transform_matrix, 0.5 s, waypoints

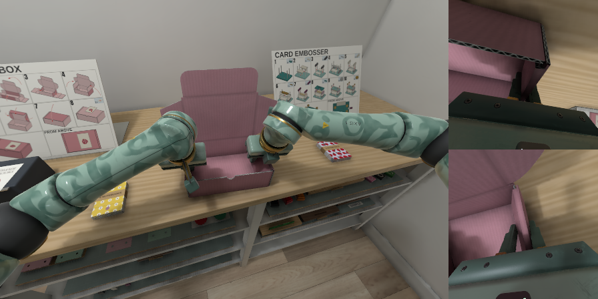R 555 -229 34, 42 -3 -91, -13 -99 -3, 26. L 581 -12 31, 43 -6 -90, 12 99 0, 9. Base. Head -16 42. Camera 226 -23 409, 71 -20 -67, -27 -96 0
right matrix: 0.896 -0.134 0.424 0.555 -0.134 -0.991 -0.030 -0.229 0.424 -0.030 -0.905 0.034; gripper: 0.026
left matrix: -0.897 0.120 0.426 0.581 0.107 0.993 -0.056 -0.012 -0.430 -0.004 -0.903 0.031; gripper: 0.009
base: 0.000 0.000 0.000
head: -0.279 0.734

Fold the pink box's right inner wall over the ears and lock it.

right matrix: 0.896 -0.139 0.423 0.555 -0.135 -0.990 -0.041 -0.238 0.424 -0.021 -0.905 0.034; gripper: 0.007
left matrix: -0.899 0.130 0.419 0.582 0.114 0.991 -0.064 -0.010 -0.424 -0.010 -0.906 0.031; gripper: 0.004
head: -0.277 0.734
